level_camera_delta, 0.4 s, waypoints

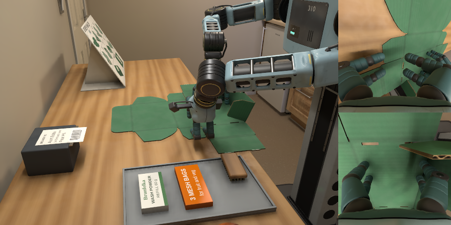R 148 427 966, 0 100 0, 99 0 16, 103, tips 18 -60 131, 19 58 131, -19 58 131, -19 -60 132. L 74 401 727, -9 85 53, -14 -53 84, 33, tips 18 25 109, 19 -25 110, -19 -26 110, -19 25 110. Base. Camera 1322, -1 44 90, 100 2 0

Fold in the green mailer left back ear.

R501507501498500516501t501500500i500502500m500502500r500500500 L496529506500500500499t500500500i500500500m500499500r500500500 B500500500
